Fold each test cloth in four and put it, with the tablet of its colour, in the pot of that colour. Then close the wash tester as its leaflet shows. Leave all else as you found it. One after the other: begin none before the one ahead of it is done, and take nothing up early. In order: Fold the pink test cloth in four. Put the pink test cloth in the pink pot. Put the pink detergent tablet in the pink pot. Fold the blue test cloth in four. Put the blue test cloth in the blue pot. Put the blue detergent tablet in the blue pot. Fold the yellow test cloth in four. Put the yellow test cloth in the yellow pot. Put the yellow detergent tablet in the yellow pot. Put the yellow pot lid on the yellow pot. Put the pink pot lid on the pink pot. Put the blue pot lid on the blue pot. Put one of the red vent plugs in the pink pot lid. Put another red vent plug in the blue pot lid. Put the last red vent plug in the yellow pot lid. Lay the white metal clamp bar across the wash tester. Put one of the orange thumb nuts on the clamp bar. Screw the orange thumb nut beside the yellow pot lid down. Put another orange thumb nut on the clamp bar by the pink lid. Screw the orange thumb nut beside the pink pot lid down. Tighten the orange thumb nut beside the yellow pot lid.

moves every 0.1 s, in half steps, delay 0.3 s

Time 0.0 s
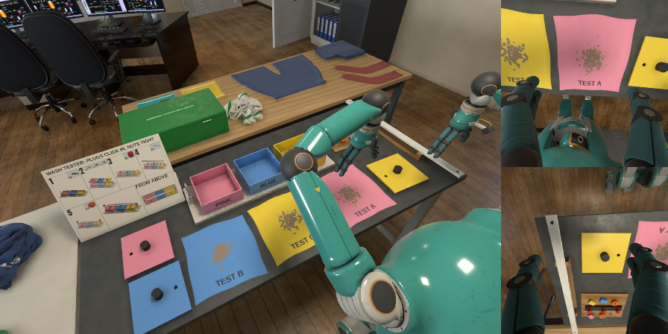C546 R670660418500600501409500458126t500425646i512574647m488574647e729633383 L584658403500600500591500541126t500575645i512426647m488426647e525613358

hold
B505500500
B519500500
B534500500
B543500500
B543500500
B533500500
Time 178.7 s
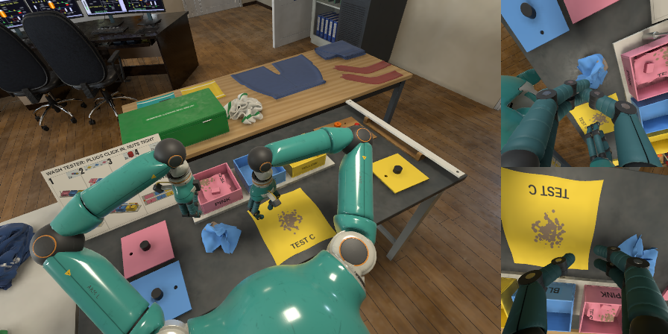C546 R500676370500600500421500439028t500477645i512522647m488522646e570626394 L448654357500600501500499600002t500510643i512491646m488490647e390615313

R461516476500466500500t500498500i500502500m500502500e450502506 L471530483500480500500t500503501i500496500m500496500
R461518478500466500500t500498500i500502500m500502500 L473532483500480500500t500509501i500490500m500490500
R461518478500466500500t500498500i500502500m500502500 L475534485500480502500
R463520480500466502500 L478536489500482502500t500505500i500495499
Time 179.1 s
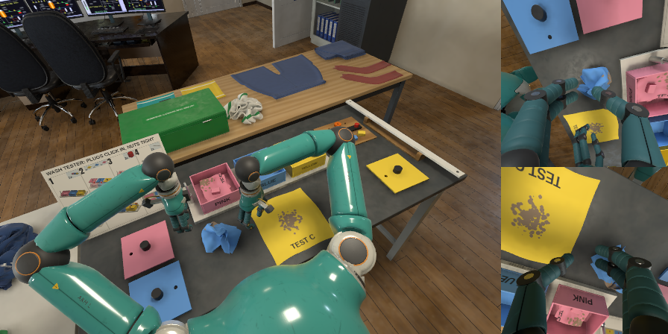C546 R491679365500600500439500420032t500475645i512524647m488524647e559628396 L440660353501600500484500599024t500522645i512480647m488480647e384618306

R465520480500466502500 L480538491500484500500e485510479
R465522480500466500500 L482540491500484500500m500500499e487508479
R465524480500466500500 L484544491500484500500t500499500i500501500
R469524484500468500500 L488544495500486500500
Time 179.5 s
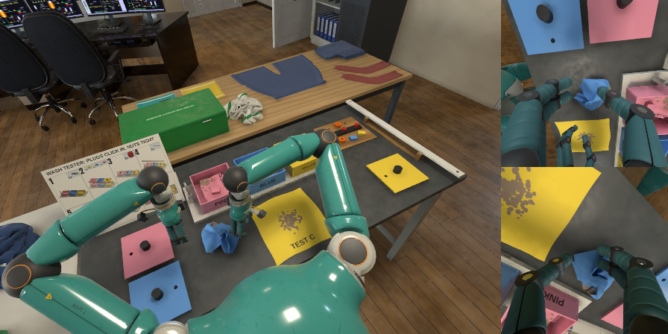C546 R483684360500600500462500408036t500473645i512526647m488526647e548630397 L435668350500600500471500596037t500528645i512474647m488473647e380621301

R473522487500472502500 L490540498500488500500
R480518489500480502500 L494530498500492500500
R488512493500488500500 L496520498500494500500
R494506498500494500500 L498510498
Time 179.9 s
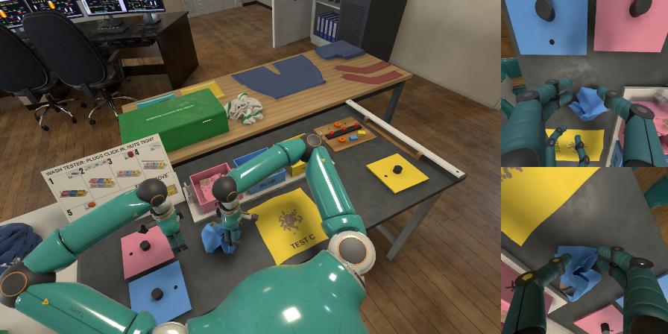C546 R476689357500600500485500401036t500473645i512526647m488526647e539634397 L432677349500600500460500592035t500527645i512474647m488474646e378624299

hold
hold
R502500506
R505504514500504500500i500499500
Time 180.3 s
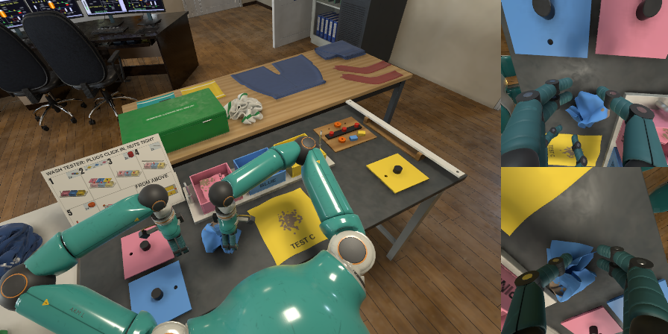C546 R474690356500600500491500400036t500473645i512526647m488526647e537635397 L432680348500600500458500591035t500527645i512475647m488474646e377625298

R509510526500510500500t500504499i500497499m500497499
R508516536500514500500t500502500i500498500m500498500
R502522536500516500500t500503500i500498500m500498500
R496526532500516500500t500499500i500501500m500501500e514508505
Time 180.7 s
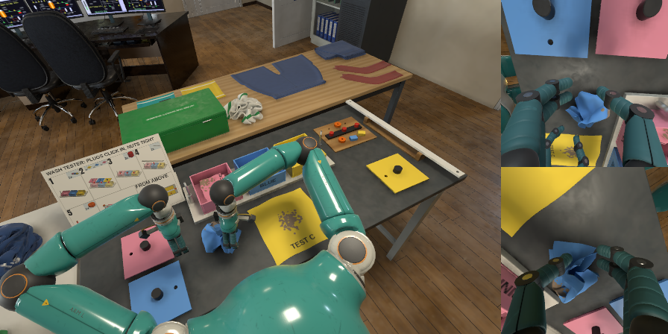C546 R475691359500600500488500401035t500474645i512525647m488526646e539636398 L432680348500600500458500591035t500527645i512475647m488474646e377625298

R491530524500514500500t500499500i500500501m500500501
R487532517502512500500i500500501
R488526509i500499500m500499500
R490516504500504500500i500500499
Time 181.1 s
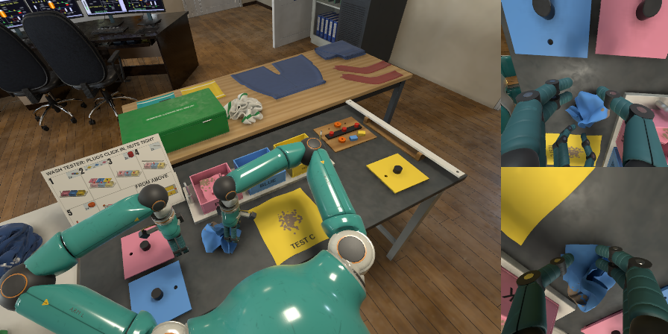C546 R474697366500600500476500403033t500475645i512524647m488525646e542639399 L432680348500600500458500591035t500527645i512475647m488474646e377625298

R494512500
R498512500
R500512500
R500514498
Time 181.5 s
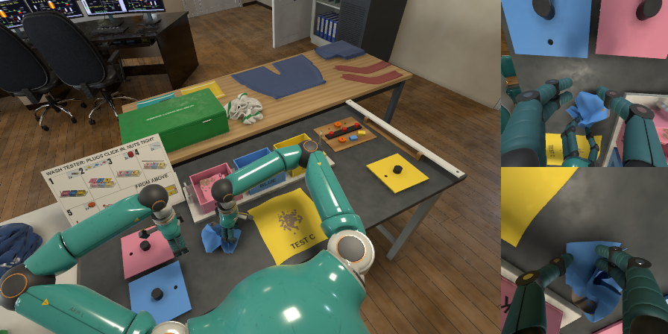C546 R472701367500600500472500404032t500475645i512524646m488524647e540642399 L432680348500600500458500591035t500527645i512475647m488474646e377625298

R498514498
R498512500
R498512500
R500512500
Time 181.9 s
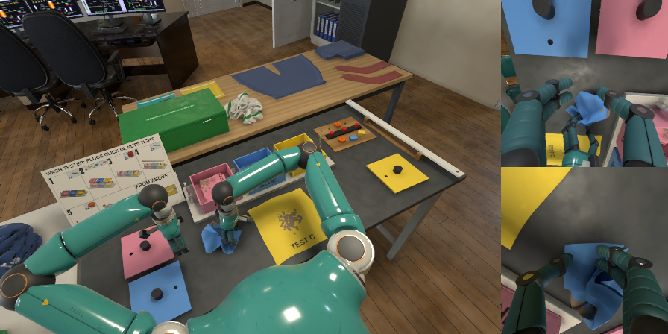C546 R472704367500600500472500404032t500475645i512524646m488524646e540643399 L432680348500600500458500591035t500527645i512475647m488474646e377625298

hold
Rt500502500i500499500m500499500
Rt500507498i500495499m500496499
Rt500511497i500492498m500493498
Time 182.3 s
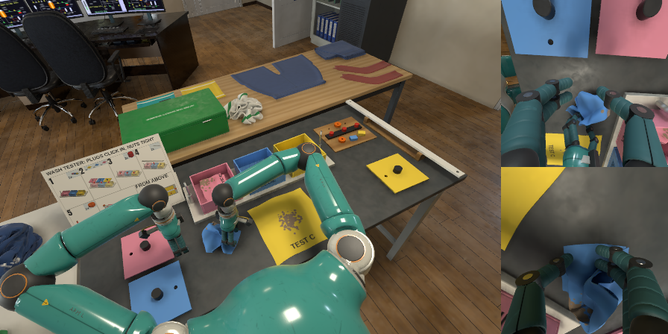C546 R472705367499600500473500404032t500474645i512524646m488523646e540644399 L432680348500600500458500591035t500527645i512475647m488474646e377625298

R500508500m500493499
Rt500503500i500497500m500496501
Rt500499501m500499501
Rt500498502
Ri500501501m500501501
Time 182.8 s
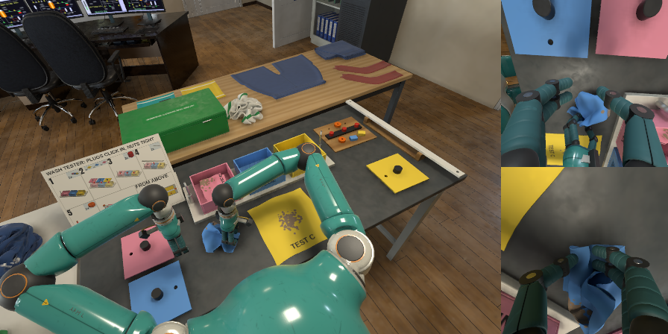C546 R471706367499600500473500404016t500484642i512517644m488516644e539644399 L432680348500600500458500591035t500527645i512475647m488474646e377625298

Rt500498501
Rt500497501i500502501m500502502
Rt500495502i500503501m500504502
Rt500493502i500505501m500506502
Rm500507502
Rt500493502i500505501m500508502
Rt500495502i500502501
Ri500502501m500506502
hold
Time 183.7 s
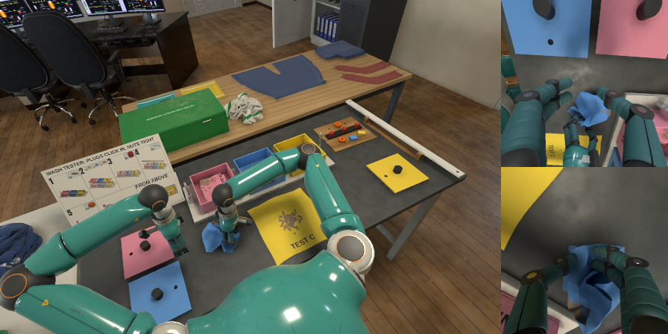C546 R471705367499600500473500404023t500480644i512521646m488518645e539644399 L432680348500600500458500591035t500527645i512475647m488474646e377625298

Rt500501500i500498500m500501501
Rt500506499i500495499m500497500
Rt500510497i500492498m500493499
Rt500510497i500492498
Rt500507498i500493498m500494499
hold
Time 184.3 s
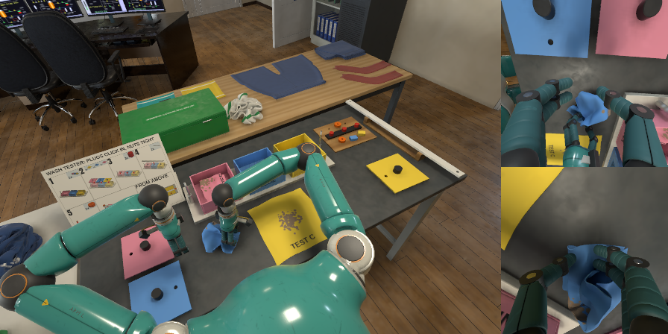C546 R471705367499600500472500404021t500482644i512519646m488519646e539644399 L432680348500600500458500591035t500527645i512475647m488474646e377625298

Rt500503500i500497500m500497500
Rt500500501i500499501m500499501
Rt500503499i500497500m500497500
Rt500502500
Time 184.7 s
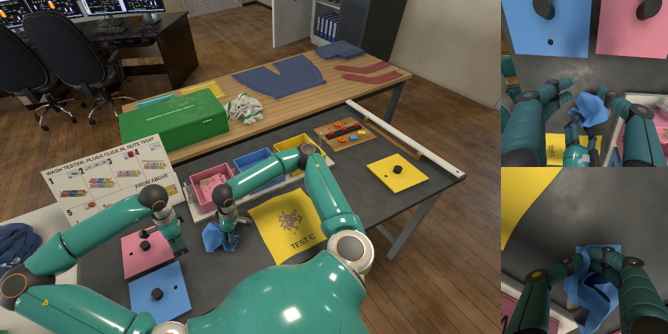C546 R471706367499600500473500404006t500489643i512512645m488511644e539644399 L432680348500600500458500591035t500527645i512475647m488474646e377625298

Rt500505499i500496499m500497500
Rt500504499
Rt500505498i500496499m500496500
Rt500505498i500496499
hold
Rt500506498i500496499m500496499
hold
Ri500496499
hold
Ri500495499
hold
hold
Rm500495499
Rt500507497
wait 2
R502504502
R502498502
R502490502
R502480502
R502472500i500495498
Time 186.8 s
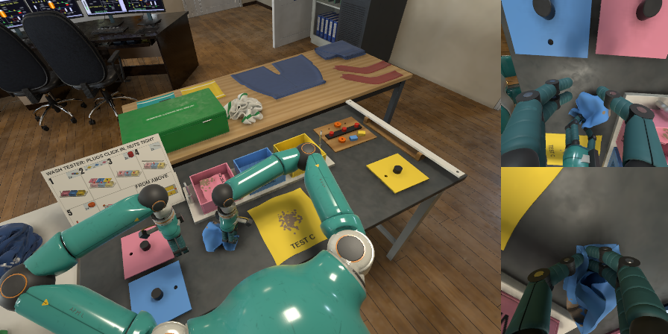C546 R471705367499600500473500404002t500491643i512510645m488509645e539644399 L432680348500600500458500591035t500527645i512475647m488474646e377625298

R502470500
R500468500
R500468500
R500468500
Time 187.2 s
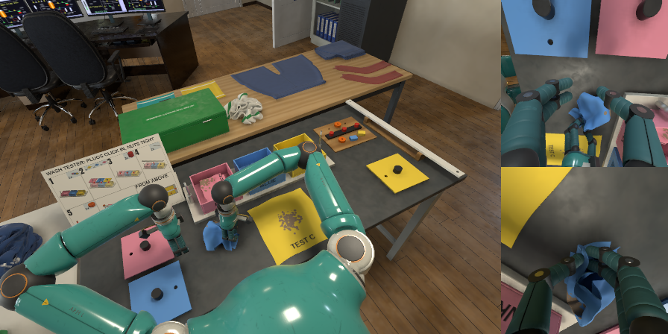C546 R472701367500600500473500404001t500491643i512509645m488509645e540641399 L432680348500600500458500591035t500527645i512475647m488474646e377625298

R502470502e506478496
R502470502
R500468500
R500468500
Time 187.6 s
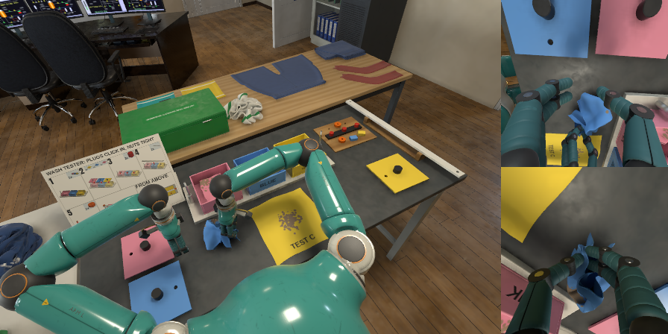C546 R472694367500600500473500404001t500491643i512509645m488509645e541637398 L432680348500600500458500591035t500527645i512475647m488474646e377625298

R502470500
R502468500
R500468500
R500468500
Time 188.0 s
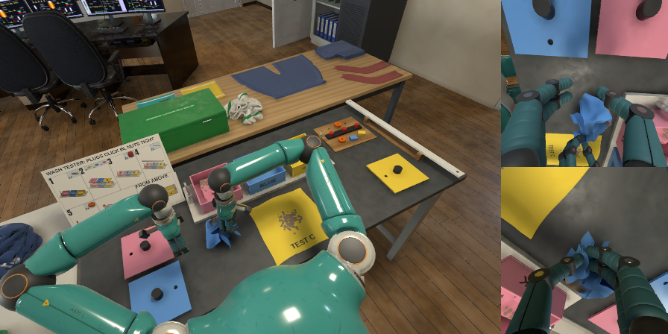C546 R472687367500600500473500404001t500491643i512509645m488509645e541634397 L432680348500600500458500591035t500527645i512475647m488474646e377625298

R502470500
R502472498
R500476500
R500484500
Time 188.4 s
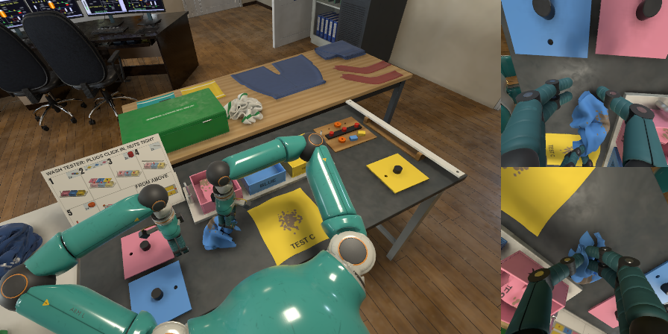C546 R473680367500600500473500404001t500491643i512509645m488509645e541631396 L432680348500600500458500591035t500527645i512475647m488474646e377625298

R500490500
hold
hold
hold
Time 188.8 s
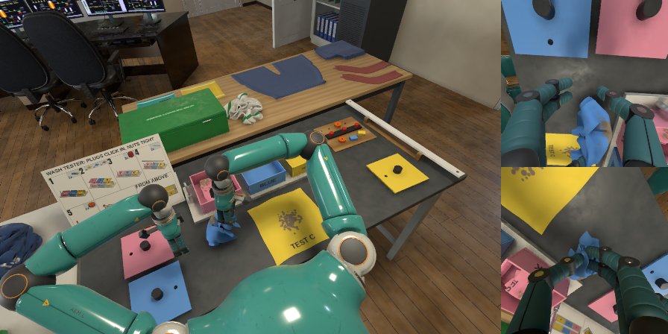C546 R473676367500600500473500404001t500491643i512509645m488509645e541629396 L432680348500600500458500591035t500527645i512475647m488474646e377625298

hold
hold
hold
hold
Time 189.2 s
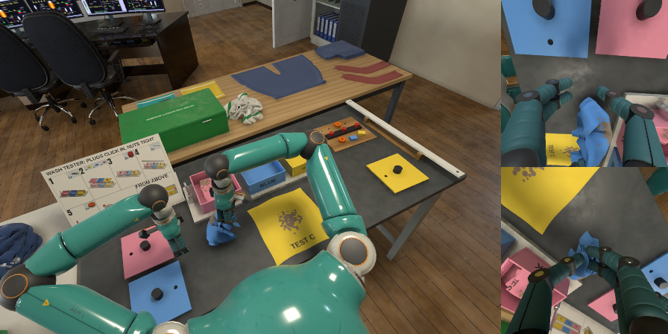C546 R473675367500600500473500404001t500491643i512509645m488509645e541629396 L432680348500600500458500591035t500527645i512475647m488474646e377625298

R500496500
R500490500
R500480500e502482494
R502470500
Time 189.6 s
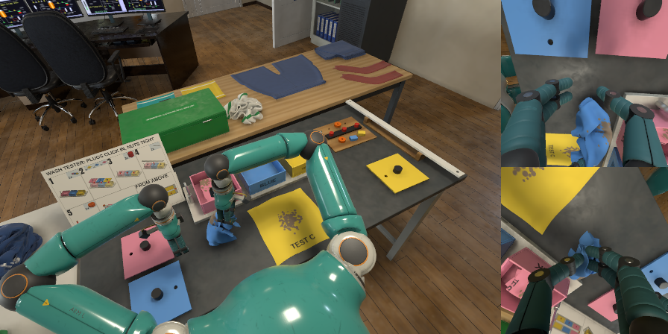C546 R473675367500600500473500404001t500491643i512509645m488509645e541629396 L432680348500600500458500591035t500527645i512475647m488474646e377625298

R502464500
R502460500
R502458500
R502458502
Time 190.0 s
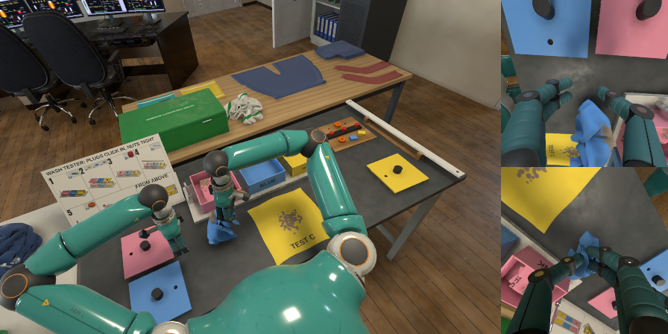C546 R473670367500600500473500404001t500491643i512509645m488509645e542625394 L432680348500600500458500591035t500527645i512475647m488474646e377625298

R500458502
R502458502
R502460502
R502458500e503474488
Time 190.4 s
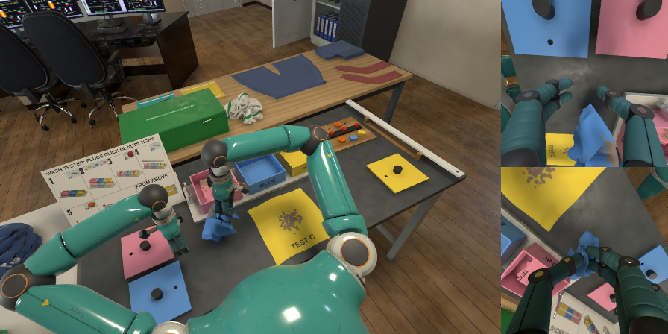C546 R474661367500600500472500404001t500491643i512509645m488509645e541621393 L432680348500600500458500591035t500527645i512475647m488474646e377625298

R502458500e505464482
R502458502e509462480
R502460502e505472484
R502458502e501478486
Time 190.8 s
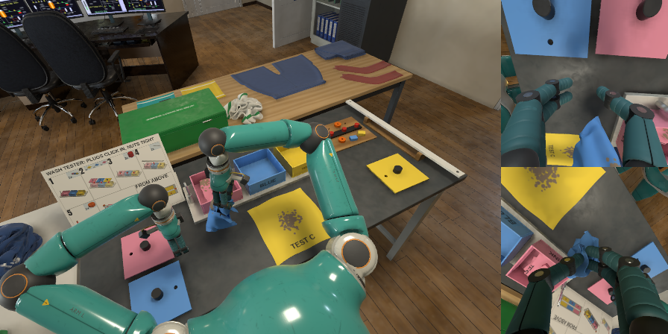C546 R474652367500600500473500404001t500491643i512509645m488509645e542616390 L432680348500600500458500591035t500527645i512475647m488474646e377625298

R502458502
R504460502
R504464500
R502468500
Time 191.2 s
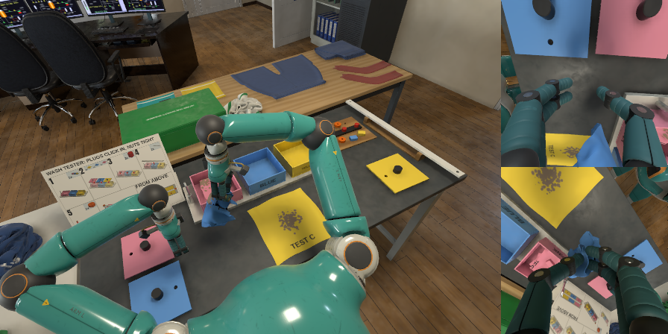C546 R475643368500600500473500404001t500491643i512509645m488509645e542610387 L432680348500600500458500591035t500527645i512475647m488474646e377625298

R502476502
R500486500
hold
R500500500
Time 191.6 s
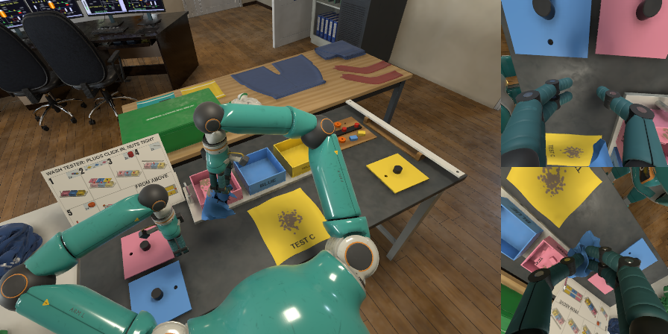C546 R475635368500600500473500404001t500491643i512509645m488509645e541608385 L432680348500600500458500591035t500527645i512475647m488474646e377625298

hold
hold
hold
hold
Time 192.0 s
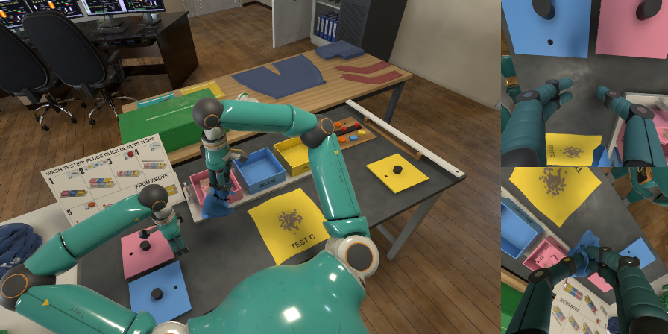C546 R475634368500600500473500404001t500491643i512509645m488509645e541608385 L432680348500600500458500591035t500527645i512475647m488474646e377625298

hold
hold
hold
hold
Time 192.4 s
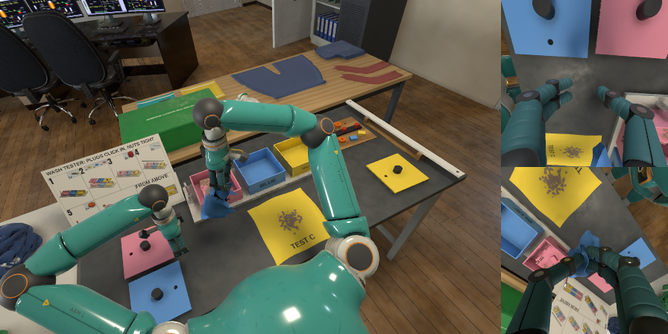C546 R475634368500600500473500404001t500491643i512509645m488509645e541608385 L432680348500600500458500591035t500527645i512475647m488474646e377625298

hold
hold
hold
hold
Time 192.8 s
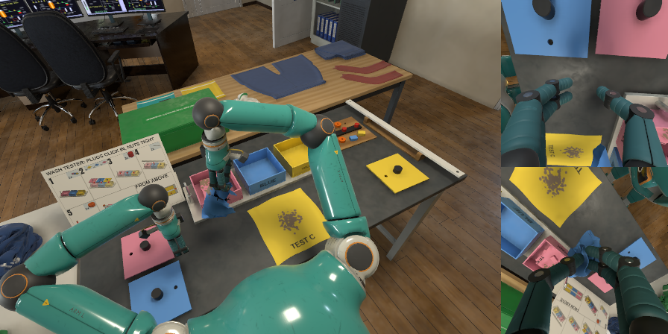C546 R475634368500600500473500404001t500491643i512509645m488509645e541608385 L432680348500600500458500591035t500527645i512475647m488474646e377625298

hold
hold
hold
hold
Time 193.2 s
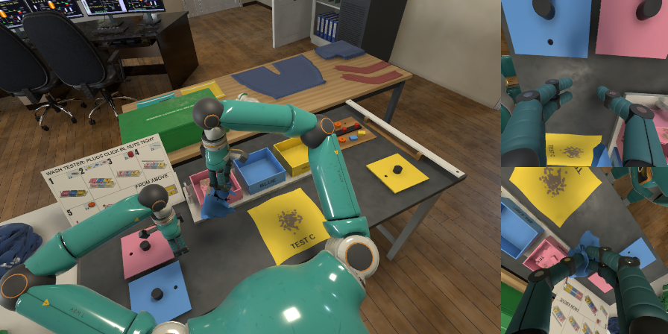C546 R475634368500600500473500404001t500491643i512509645m488509645e541608385 L432680348500600500458500591035t500527645i512475647m488474646e377625298

hold
hold
hold
R500506500 L500498500
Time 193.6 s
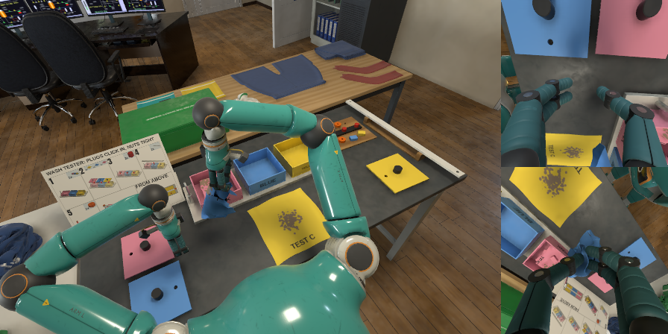C546 R475634368500600500473500404001t500491643i512509645m488509645e541608385 L432680348500600500458500591035t500527645i512475647m488474646e377625298

R500514498 L500494500
R498530496 L498486500
R498542494 L496480500
R498552494e509516512 L496476498
R498560494e509520514 L496472498
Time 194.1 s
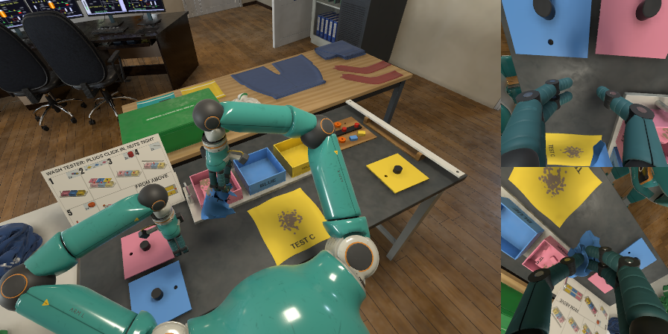C546 R475636368500600500473500404001t500491643i512509645m488509645e541609386 L432679348500600500458500591035t500527645i512475647m488474646e377625298

R496562492e505522514 L494472498
R496562492 L494472498
R498554494 L494474498
R498546494 L496478498
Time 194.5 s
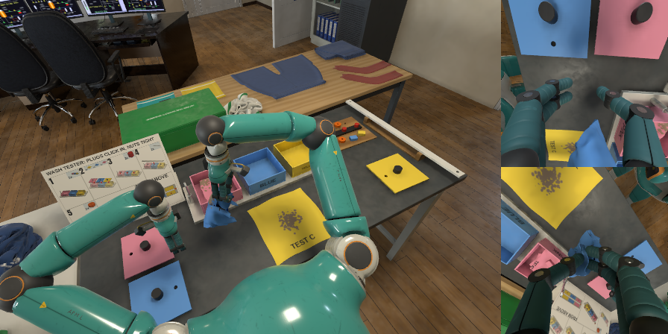C546 R475648366500600500473500404001t500491643i512509645m488509645e543614389 L431674348500600500458500591035t500527645i512475647m488474646e377623296

R498534496 L498486500
R498522496 L498492500
L500496500
hold
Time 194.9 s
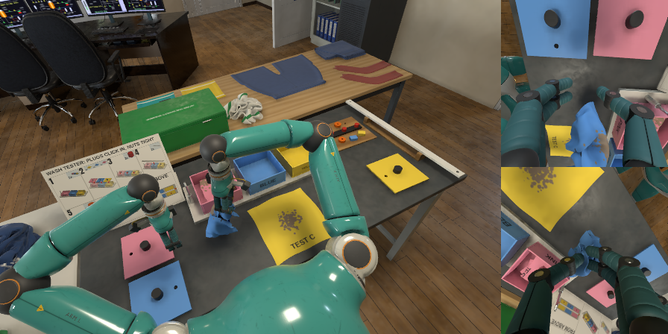C546 R474660365500600500472500404001t500491643i512509645m488509645e542618391 L430669347500600500458500591035t500527645i512475647m488474646e377622295

hold
hold
hold
hold
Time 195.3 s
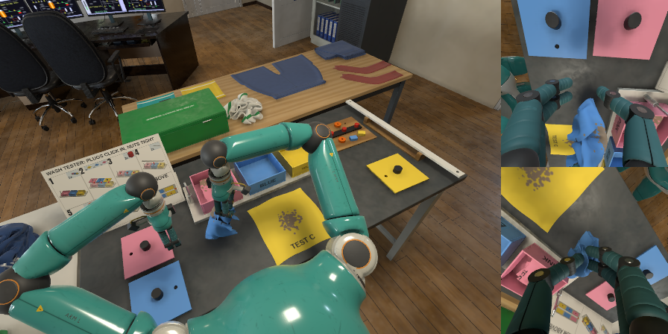C546 R474661365500600500473500404001t500491643i512509645m488509645e542619392 L430668347500600500458500591035t500527645i512475647m488474646e378622296

hold
hold
hold
hold
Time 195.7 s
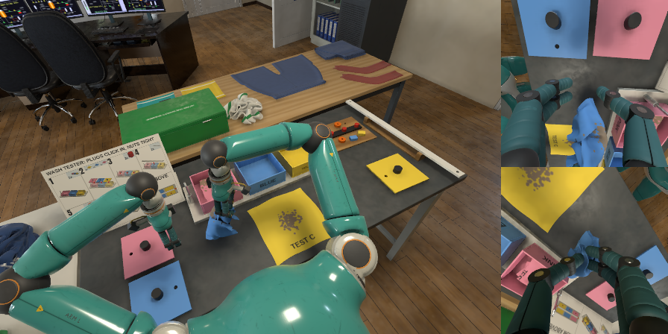C546 R474661365500600500473500404001t500491643i512509645m488509645e542618392 L430668347500600500458500591035t500527645i512475647m488474646e378622296

hold
R494500496
R486500491
R475500483
R465502476e463490486
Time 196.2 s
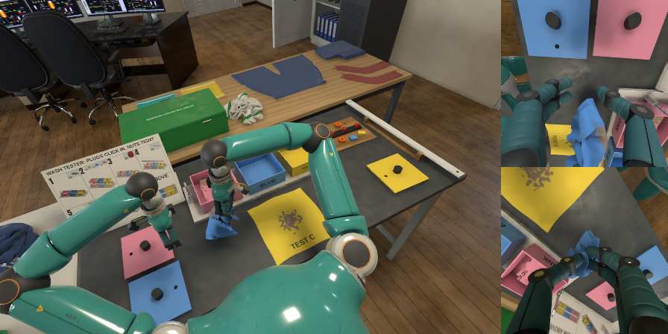C546 R474661365500600500473500404001t500491643i512509645m488509645e542618391 L430668347500600500458500591035t500527645i512475647m488474646e378622296

R459502474
R459502474
R467502476
R475504483
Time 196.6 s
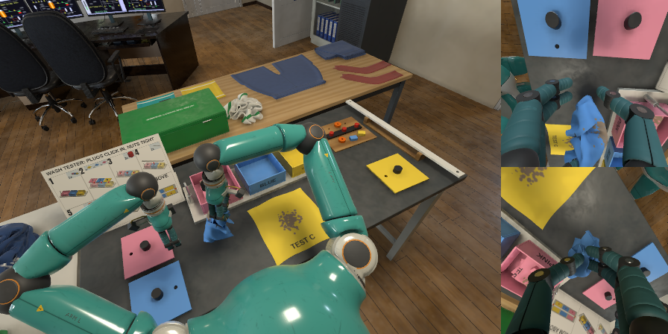C546 R468662361500600500473500404001t500491643i512509645m488509645e534617389 L430668347500600500458500591035t500527645i512475647m488474646e378622296

R484504489500500502500
R492508494
R502520498
R508534502
